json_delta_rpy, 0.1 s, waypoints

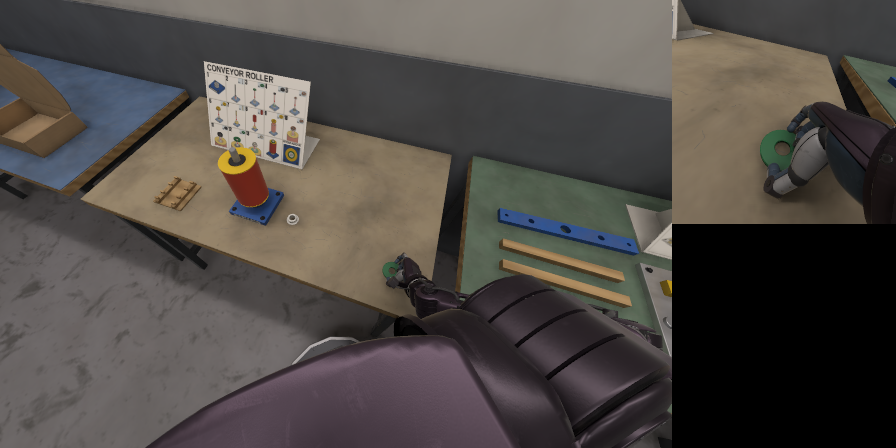R 298 -275 4, 38 33 -87, 66 -75 0, 32, tips 14 8 93, 13 69 92, 6 36 58, -8 33 52, -18 33 47. Base. Camera 113 -27 693, 49 -19 -85, -36 -93 0

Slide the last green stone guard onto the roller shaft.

{"arm": {"position": {"x": 9.9, "y": 7.8, "z": 30.3}, "rotation": {"roll": -0.1, "pitch": 0.0, "yaw": 0.5}, "grip": 0.23, "thumb": {"thumb_x": -0.9, "thumb_y": 6.5, "thumb_z": -0.9}, "index": {"index_x": 0.0, "index_y": -5.5, "index_z": -1.0}, "middle": {"middle_x": 0.0, "middle_y": 1.0, "middle_z": -1.8}, "ring": {"ring_x": 0.0, "ring_y": 1.2, "ring_z": -2.1}, "little": {"little_x": 0.1, "little_y": 1.0, "little_z": -0.8}}, "base": {"forward": -0.2, "left": -0.5, "turn_left": 0.0}}
